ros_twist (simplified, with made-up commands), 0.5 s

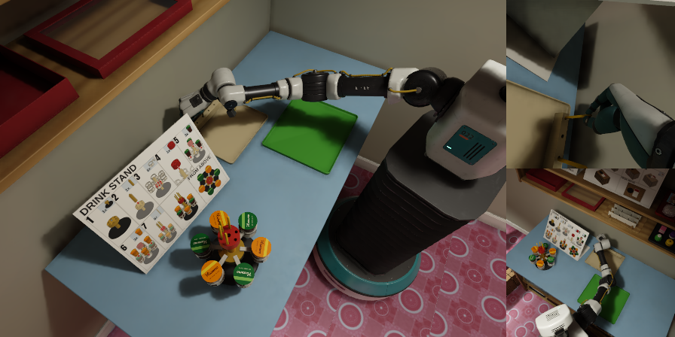R 466 -779 908, 3 -48 -88, 99 -12 10, 0, tips 15 39 124, 16 56 125, 7 44 67, -10 41 60, -21 40 54. Base. Camera 819 -67 1745, -37 -38 -84, -72 69 0

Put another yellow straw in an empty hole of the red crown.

twist: {linear: {x: -0.001, y: 0.005, z: 0.135}, angular: {x: 0.00, y: 0.00, z: 0.00}}
gripper: {position: 0.000}
thumb: {thumb_x: 0.000, thumb_y: 0.000, thumb_z: 0.000}
index: {index_x: 0.000, index_y: 0.000, index_z: 0.000}
middle: {middle_x: 0.000, middle_y: 0.000, middle_z: 0.000}
ring: {ring_x: 0.000, ring_y: 0.000, ring_z: 0.000}
little: {little_x: 0.000, little_y: 0.000, little_z: 0.000}
cmd_vel: {linear: {x: 0.000, y: 0.000}, angular: {z: 0.000}}
